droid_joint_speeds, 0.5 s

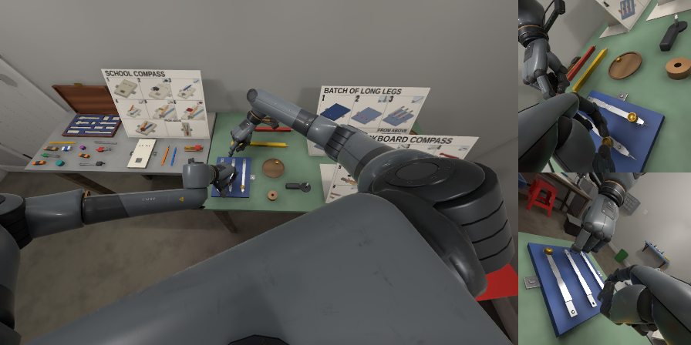R joints 38 35 -37 68 95 -76 -82, 569 -142 65, -3 15 -99, -15 98 15, 0, tips 35 77 94, 30 110 120, 6 40 65, -13 38 59. L joints 64 42 -105 109 23 -37 63, 437 -33 51, -5 7 -100, -60 79 9, 2, tips 17 -32 108, 25 -57 108, 6 -45 64, -14 -43 56. Torso joints 739. Base. Head -24 61. Camera 110 -27 696, 44 -19 -88, -40 -92 0

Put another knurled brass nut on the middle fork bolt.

[0.00, 0.00, 0.00, 0.00, 0.00, 0.00, 0.00, 1.00, 0.000, 0.000, 0.000, 0.000, 0.000, 0.000, 0.000, 0.000, 0.000, 0.000, 0.000, 0.000, -0.28, 0.01, 0.30, 0.01, 0.07, -0.15, -0.33, 1.00, 0.000, 0.000, 0.000, 0.000, 0.000, 0.000, 0.000, 0.000, 0.000, 0.000, 0.000, 0.000, 0.000, 0.000, 0.000, 0.000, 0.00, 0.00]
